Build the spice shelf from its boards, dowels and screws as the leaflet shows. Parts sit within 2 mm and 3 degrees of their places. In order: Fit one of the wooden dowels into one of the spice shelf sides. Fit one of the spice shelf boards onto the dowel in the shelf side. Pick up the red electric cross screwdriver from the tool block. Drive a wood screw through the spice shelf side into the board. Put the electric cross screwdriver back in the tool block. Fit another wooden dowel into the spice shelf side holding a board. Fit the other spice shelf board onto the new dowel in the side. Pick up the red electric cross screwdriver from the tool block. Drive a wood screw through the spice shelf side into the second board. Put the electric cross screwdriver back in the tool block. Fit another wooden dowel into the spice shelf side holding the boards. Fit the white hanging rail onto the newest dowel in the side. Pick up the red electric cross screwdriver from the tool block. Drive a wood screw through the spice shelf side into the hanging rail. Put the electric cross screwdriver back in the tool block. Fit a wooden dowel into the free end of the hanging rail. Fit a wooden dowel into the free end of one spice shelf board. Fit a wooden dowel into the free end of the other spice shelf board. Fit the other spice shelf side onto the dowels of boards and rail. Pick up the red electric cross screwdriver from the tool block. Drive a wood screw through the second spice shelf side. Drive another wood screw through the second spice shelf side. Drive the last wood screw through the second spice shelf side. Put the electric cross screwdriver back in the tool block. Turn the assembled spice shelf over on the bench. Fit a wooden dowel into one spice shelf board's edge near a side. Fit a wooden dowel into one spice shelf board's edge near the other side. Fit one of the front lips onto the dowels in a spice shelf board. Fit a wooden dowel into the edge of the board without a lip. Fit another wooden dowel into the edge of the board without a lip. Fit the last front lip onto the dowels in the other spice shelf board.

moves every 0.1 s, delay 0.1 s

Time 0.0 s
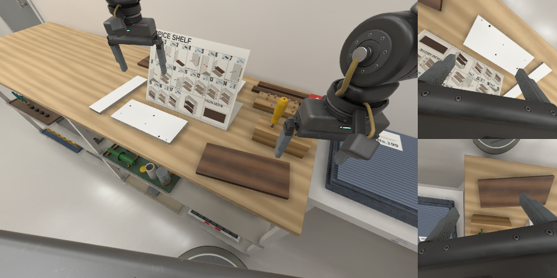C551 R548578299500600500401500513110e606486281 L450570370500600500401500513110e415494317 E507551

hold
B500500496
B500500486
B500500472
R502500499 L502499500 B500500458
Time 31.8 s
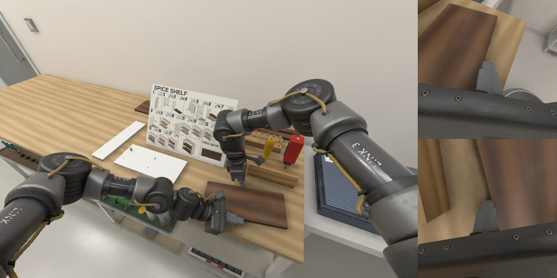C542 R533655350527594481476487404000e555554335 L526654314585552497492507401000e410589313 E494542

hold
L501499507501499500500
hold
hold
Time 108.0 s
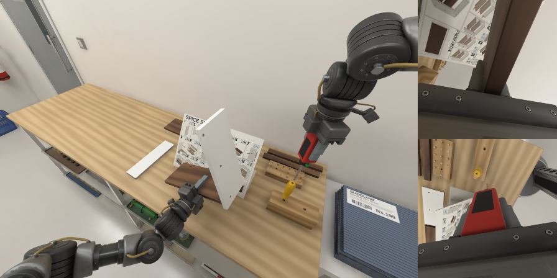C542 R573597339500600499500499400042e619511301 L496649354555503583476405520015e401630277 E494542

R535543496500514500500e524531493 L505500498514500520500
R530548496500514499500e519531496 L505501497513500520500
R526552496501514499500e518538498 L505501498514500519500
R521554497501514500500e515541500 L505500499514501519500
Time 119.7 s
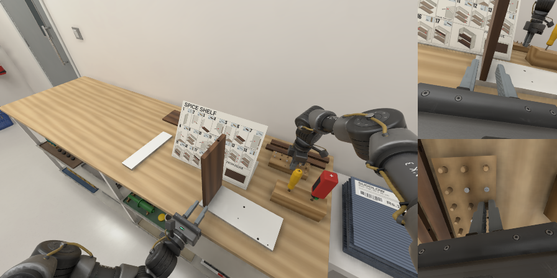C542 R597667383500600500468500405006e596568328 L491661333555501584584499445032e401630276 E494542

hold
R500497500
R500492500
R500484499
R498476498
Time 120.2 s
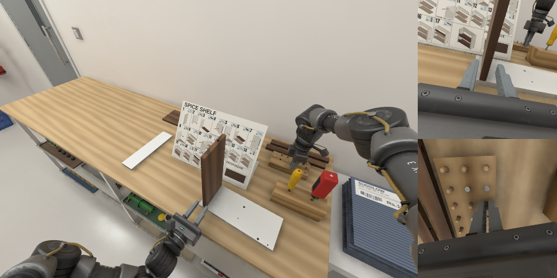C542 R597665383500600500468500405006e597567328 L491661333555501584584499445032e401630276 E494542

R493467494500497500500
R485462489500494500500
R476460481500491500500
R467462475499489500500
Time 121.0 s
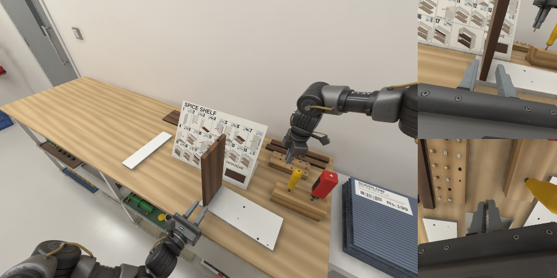C542 R575638367501600501492501400006e609545322 L491661333555501584584499445032e401630276 E494542

R455496467499488500500
R453504466499487500500
R454514466499487500500
R455521467499487501500
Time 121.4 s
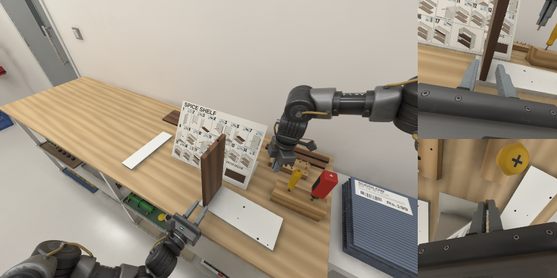C542 R559638355501600500507500400006e606544324 L491661333555501584584499445032e401630276 E494542

R458528469500487501500
R460533470500487501500
R464536473500488500500e469523513
R468537476500488500500
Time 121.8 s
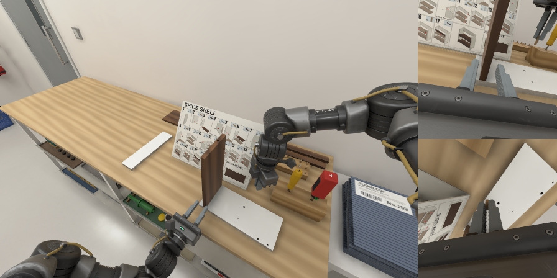C542 R543650343500600500525500403006e596552329 L491661333555501584584499445032e401630276 E494542

R476530482500491500500
R484521488500494501500
R493510494
R498503498500499500500
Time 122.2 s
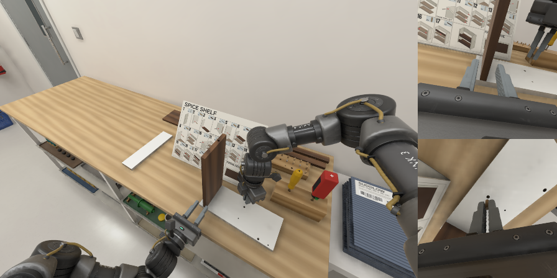C542 R534661336500600500536500407006e587560332 L491660333555501584584499445032e401630276 E494542

R500500499
hold
hold
R500504500
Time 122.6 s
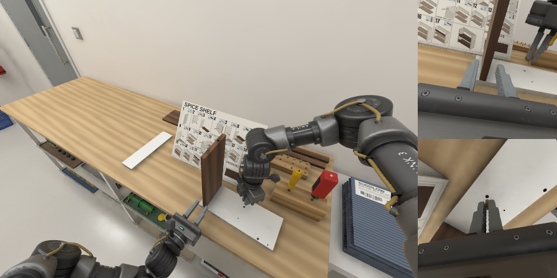C542 R534661336500600500536500407006e586561332 L491660333555501584584499445032e401630276 E494542

R500508499
R499512499
R499513500
R499512500
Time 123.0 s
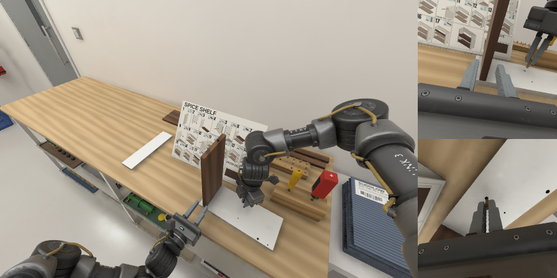C542 R533665336500600500536500407006e585564332 L491660333555501584584499445032e401630276 E494542

R500510500
R500508500
R500507499
R500508499
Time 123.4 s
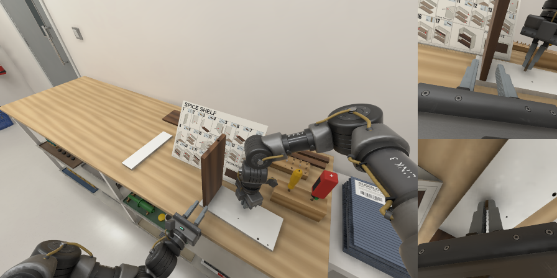C542 R533668336500600500536500407006e585567332 L491660333555501584584499445032e401630276 E494542

R500510499
R500509499
R500508499 L500500501
hold
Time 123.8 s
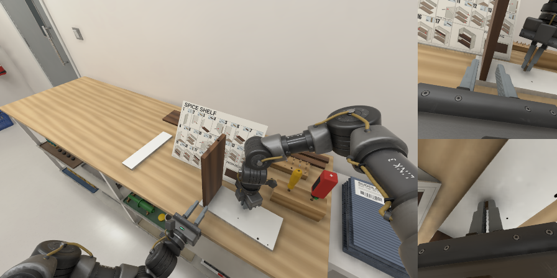C542 R533669337500600501536500407006e584568332 L491660333555501584584499445032e401630277 E494542

hold
R500506499
R501504499
R501503499
R501502499499500500516
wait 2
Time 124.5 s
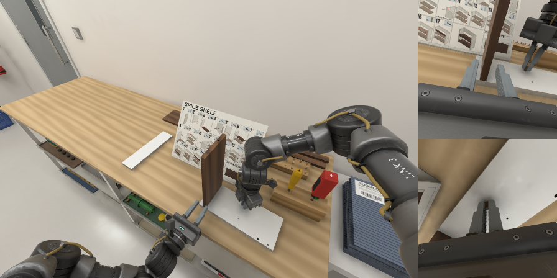C542 R533669336500600500536500407006e585568332 L491660333555501584584499445032e401630276 E494542

hold
hold
hold
R499499500
R500496500
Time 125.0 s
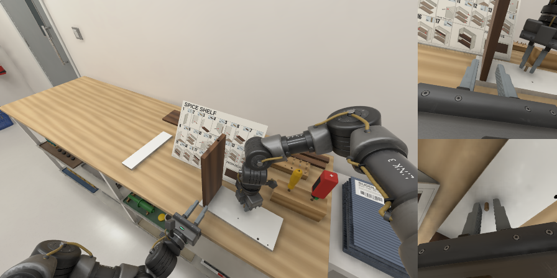C542 R533670336500600500536500407022e585568332 L491660333555501584584499445032e401630276 E494542

R500490500
R501479501501501501500e504482501
R502468502501502502500
R506458505501505503500
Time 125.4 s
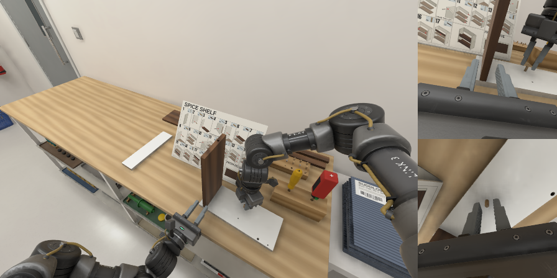C542 R533666336500600500536500407022e585565332 L491660333555501584584499445032e401630276 E494542

R510451508501508505500
R514446511500511508500
R516442513500513510500
R517439514500514510500e541466478
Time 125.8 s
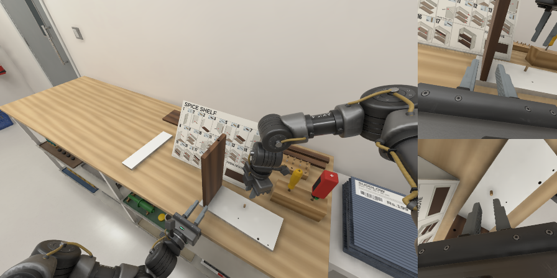C542 R537646339493600502526504403022e597552329 L491660333555501584584499445032e401630276 E494542

R516438515500514510500e540465475
R515438515500514511500
R515439514499514511500
R516441514498514510500
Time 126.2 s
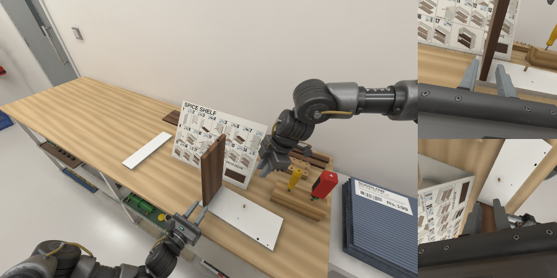C542 R544621345479598506505507400022e613539319 L491660333555501584584499445032e401630276 E494542

R516443514498513510500
R515444514498512510500
R514445513498512510500e515482480
R511456511498510508500
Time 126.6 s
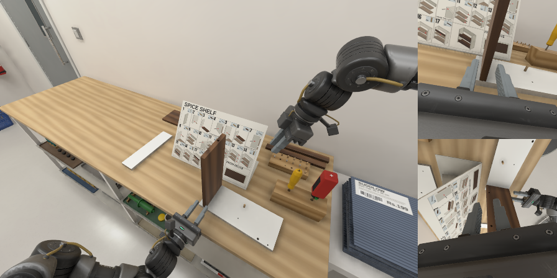C542 R550598351466594508486504401022e623532309 L491660333555501584584499445032e401630276 E494542

R508470507499506505500
R504486504499503502500
R501495502
hold
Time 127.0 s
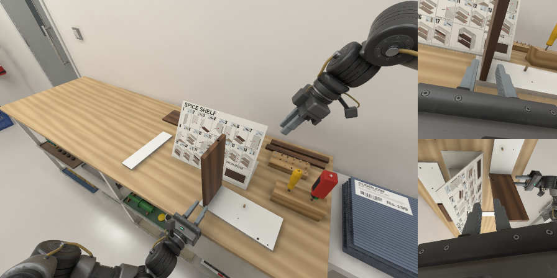C542 R554584354459591510475500403022e626527304 L491660333555501584584499445032e401630276 E494542

hold
hold
B500500502
B498500509
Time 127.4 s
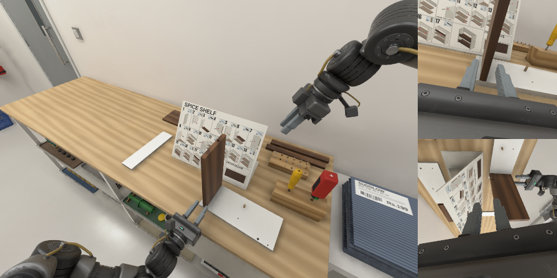C542 R554584354459591510475500403022e626527304 L491660333555501584584499445032e401630276 E494542

B496500519
B493500529
R498499499 B491500538
R498499499 L498500499 B489500547
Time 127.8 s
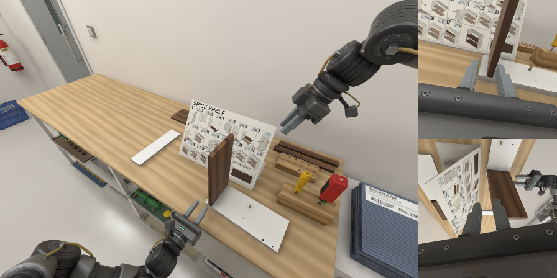C542 R554584354459591510475500403022e626527304 L491661333555501584584499445032e401630276 E494542

B488499556
R498500500 B487499562
L499500500 B485499568
B483499571
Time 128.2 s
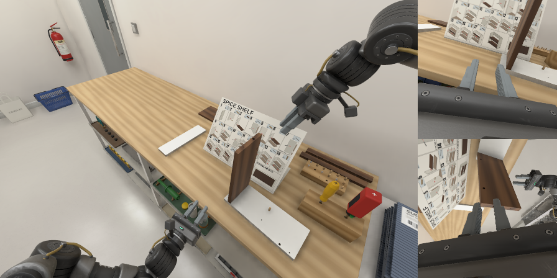C542 R553584354459591510475500403022e626527304 L491661333555501584584499445032e400630276 E494542

B482499576
B482499579
L500499499 B482499580
B482499580
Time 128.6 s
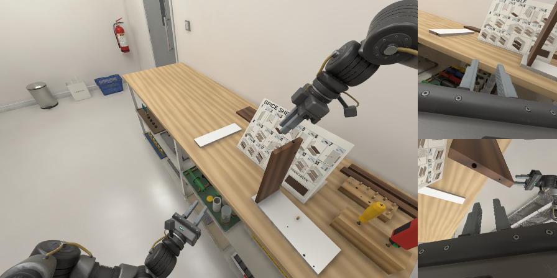C542 R553584354459591510476500403022e628527302 L491661333555501584584499445032e402630280 E494542

B482498581
B483499577
B483499574
B484499569
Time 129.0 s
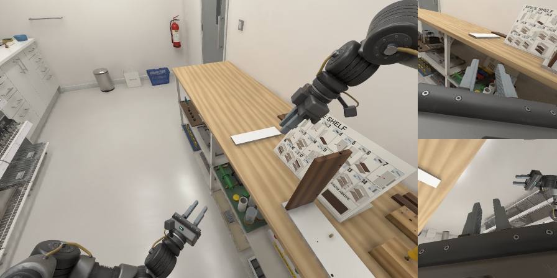C542 R553584354459591510476500403022e628527302 L491661333555501584584499445032e402630279 E494542

B485499565
B487499556
B489499549
R501500500 B491499540
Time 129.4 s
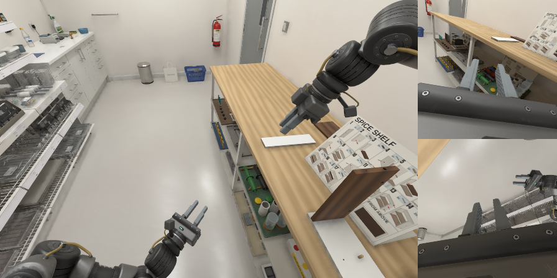C542 R553584354459591510475500403022e626527305 L491660333555501584584499445032e401630276 E494542

L501500500 B493499531
R502500500 B495499521
L502500500 B498499511
R502500500 B501499504
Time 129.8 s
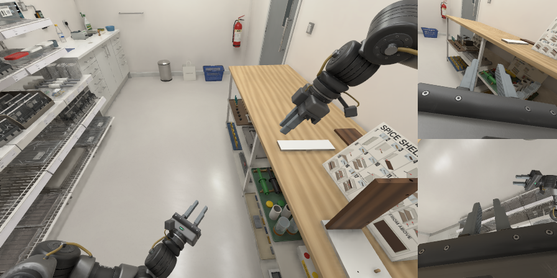C542 R553584354460591510475500403022e627527304 L491660333555501584584499445032e401630277 E494542

B506499500
B514499500
B522499501
B529500503
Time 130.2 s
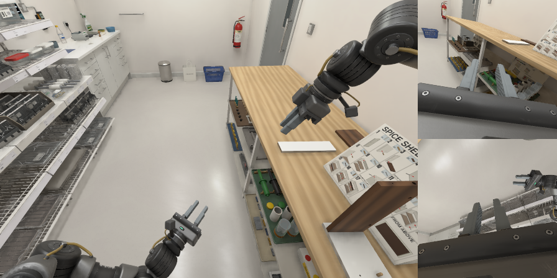C542 R553584354459591511475500403022e626528304 L491660334555501584584499445032e401630276 E494542

B536500503
B543500502
B549500501
B555500502
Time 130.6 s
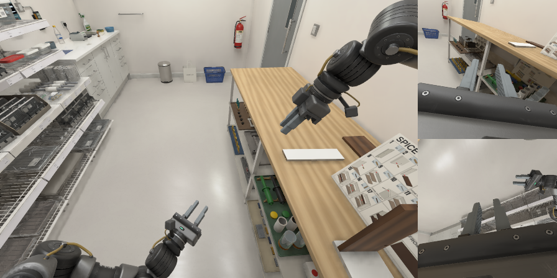C542 R554584354459591510475500403022e627527302 L491660333555501584584499445032e401630274 E494542

B560500501
B564500501
B567500501
B569500501
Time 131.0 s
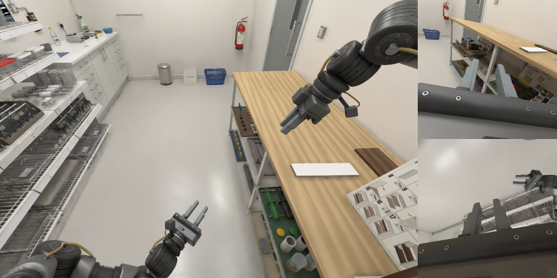C542 R554584354459591510475500403022e626527305 L491660333555501584584499445032e401630276 E494542

B570500501
B571500500
B571500500
B571500500
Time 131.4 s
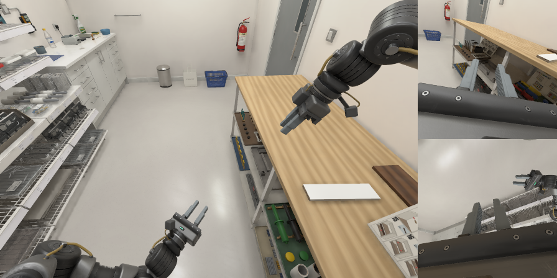C542 R554584354459591510475500403022e626527301 L491660333555501584584499445032e401630272 E494542

B568500501
B566500500
B562500500
B557500500
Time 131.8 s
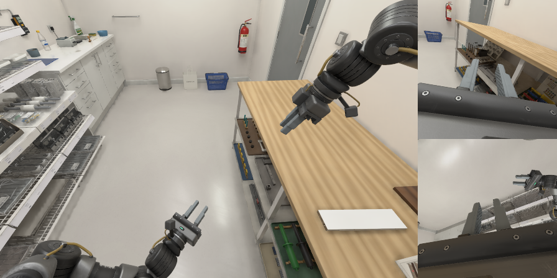C542 R554584354459591510475500403022e627527301 L491661333555501584584499445032e401630272 E494542

B553500500
B546500500
B540500500
B534500500
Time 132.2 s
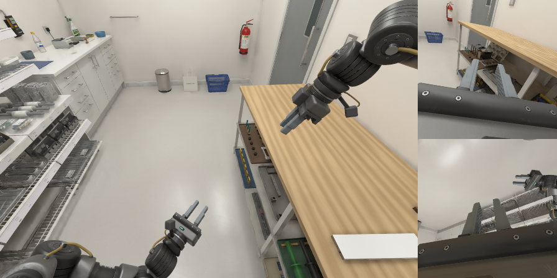C542 R554584354459591510475500403022e626527301 L491661333555501584584499445032e401630273 E494542

B526500500
B519500500
B511500500
B505500498
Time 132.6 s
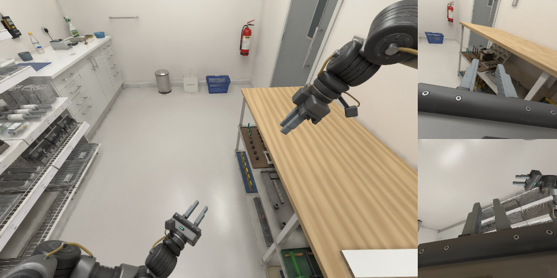C542 R554584354459591510475500403022e626527303 L491661333555501584584499445032e401630275 E494542

B503500491
B506500479
R502500500 B511500467
L502501502 B515500457
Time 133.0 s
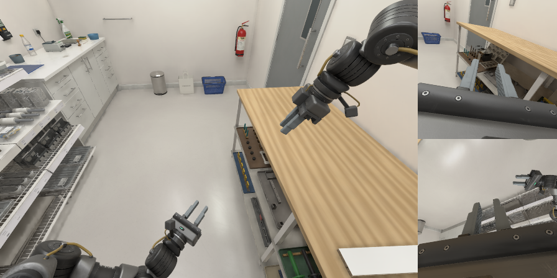C542 R554584354460591511475500403022e627528305 L491660334555501584584499445032e401630277 E494542

B519499448
R501501501 B522499440
R501500499 L501499500 B524499435
R501500498 B526499429
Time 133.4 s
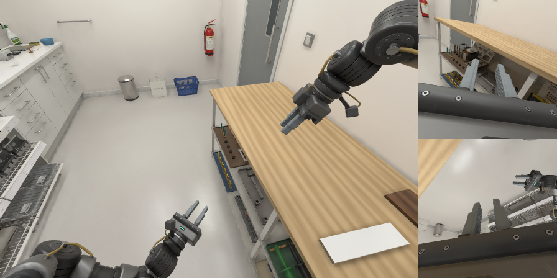C542 R554584354459591510475500403022e624527306 L491661333555501584584499445032e400630272 E494542

R501500499 L501500500 B528498424
B528498422
B528498424
B528498425
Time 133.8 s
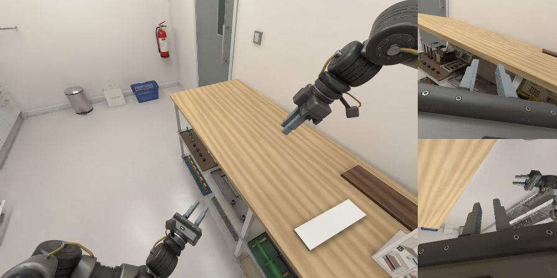C542 R554584354459591510475500403022e624528306 L492661333555501584584499445032e400630271 E494542

L500499499 B526498429
B523498436
B521499444
B518499452
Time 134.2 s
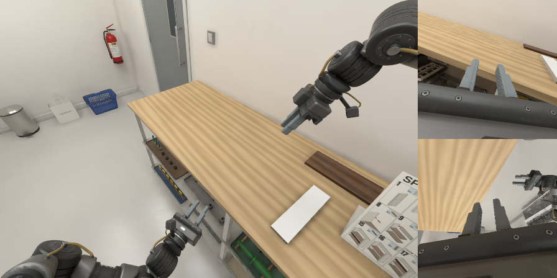C542 R554584354459591510475500403022e625528305 L492661333555501584584499445032e400630273 E494542

L499500499 B514499462
R498499500 B510499472
L498499499 B506500483
R498499499 L498499499
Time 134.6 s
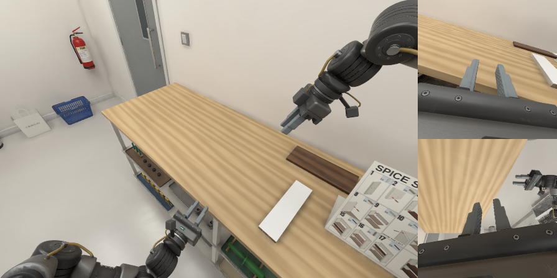C542 R554584354459591510475500403022e626527304 L491661333555501584584499445032e401630276 E494542

hold
hold
hold
hold
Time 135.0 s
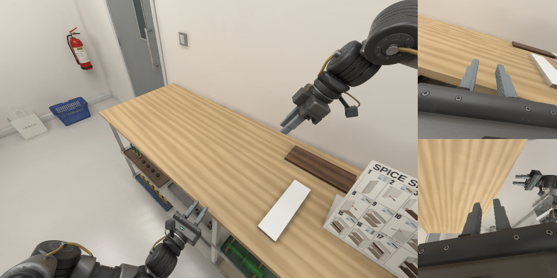C542 R554584354459591510475500403022e626528304 L491660333555501584584499445032e401630276 E494542

hold
E489500
E466500
E435500
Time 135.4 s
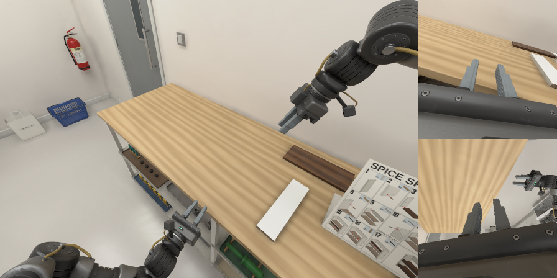C542 R551584355459591509478500403022e624528307 L489660333553501585585499447032e400630274 E493542

E403500
E376500
E357500
E346500
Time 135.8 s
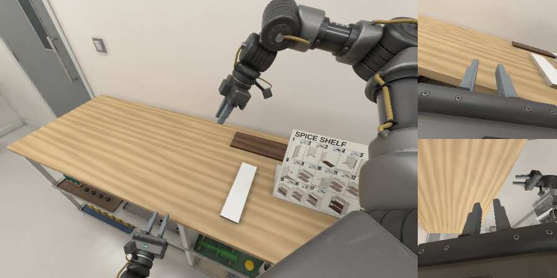C542 R484584365460591489527500404022e571528358 L440660316505501600600499495032e390630221 E464542

E345500
E355500
E375500
E404500
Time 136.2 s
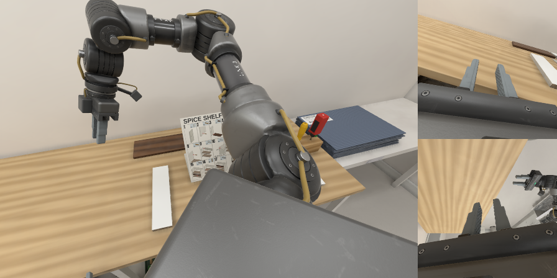C542 R411584336472591468575500434022e488528378 L402660270450501587587499550032e412630164 E431542

E437500
hold
hold
hold
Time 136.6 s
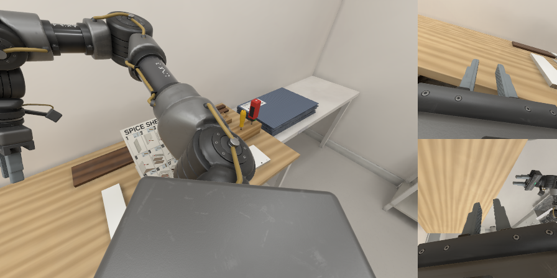C542 R386584308482591462590500457022e448528370 L394660243428501570570499572032e432630143 E415542

hold
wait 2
R500501501500500500478
R500505505502498500500
R499512512504496499500e499497498
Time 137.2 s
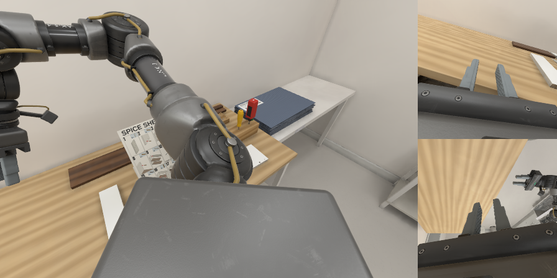C542 R385584307483591462591500458012e447528369 L394660242428501569569499572032e433630142 E415542

R496524525508492498500e497495496
R493534535511488498500e493497494
R491540541513485498500e488496490
R488541542513483499500e486498489
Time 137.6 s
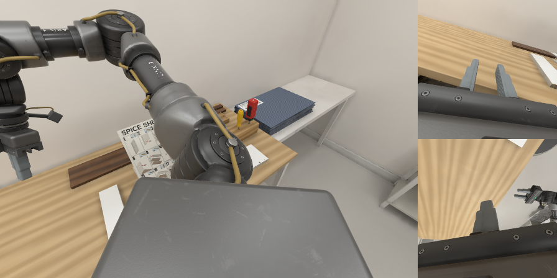C542 R383593316488594469595502468000e445526368 L394660242428501569569499572032e433630142 E415542

R486541544514481500500e483503488
R485542544514481501500e482512490
R485542544514480502500
R485540543512480503500
